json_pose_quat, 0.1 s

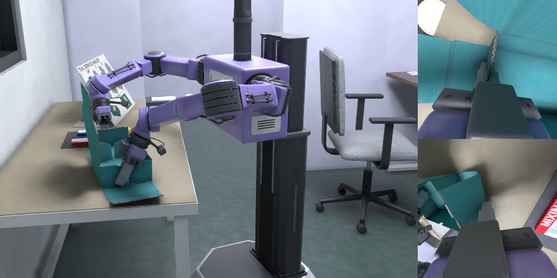R 493 -219 48, 0 45 -89, -1 -89 -45, 0. L 515 108 24, 49 -1 -87, -1 -100 0, 6. Base. Camera 758 1451 585, -35 -88 -31, -93 38 -2
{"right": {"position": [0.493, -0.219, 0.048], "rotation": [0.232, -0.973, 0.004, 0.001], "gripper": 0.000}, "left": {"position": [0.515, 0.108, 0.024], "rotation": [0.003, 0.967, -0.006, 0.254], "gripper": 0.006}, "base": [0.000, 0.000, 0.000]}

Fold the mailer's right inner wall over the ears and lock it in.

{"right": {"position": [0.495, -0.200, 0.070], "rotation": [0.232, -0.973, 0.003, 0.000], "gripper": 0.014}, "left": {"position": [0.516, 0.109, 0.018], "rotation": [0.002, 0.966, -0.007, 0.257], "gripper": 0.001}}
